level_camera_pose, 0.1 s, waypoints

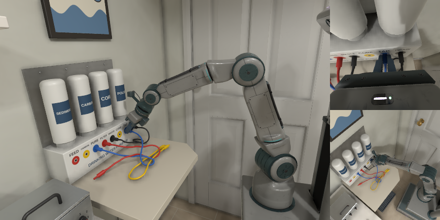R -185 342 843, -57 76 30, 47 0 88, 12. Base. Camera 424, -2 29 96, 100 6 0
R454586461443576530547500588012 B500500500

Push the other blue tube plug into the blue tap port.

R454586461443576531547500588026
